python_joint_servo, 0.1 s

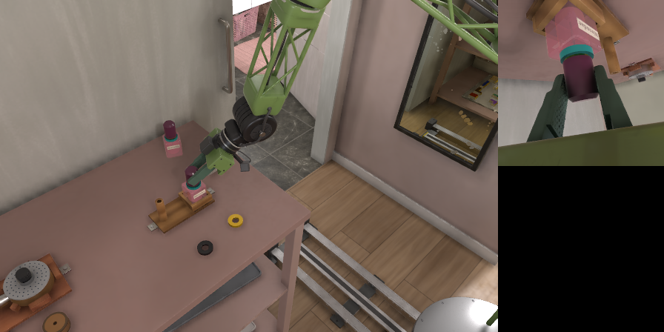R joints 7 56 107 141 31 -165, 987 -32 945, 66 25 -71, -35 94 0, 34. Torso joints 816. Base. Camera 693 659 1689, 14 -71 -69, -98 -19 0
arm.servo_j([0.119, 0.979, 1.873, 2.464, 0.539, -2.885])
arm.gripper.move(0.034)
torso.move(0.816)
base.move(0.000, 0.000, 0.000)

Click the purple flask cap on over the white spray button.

arm.servo_j([0.118, 1.004, 1.860, 2.473, 0.547, -2.894])
arm.gripper.move(0.000)
torso.move(0.814)
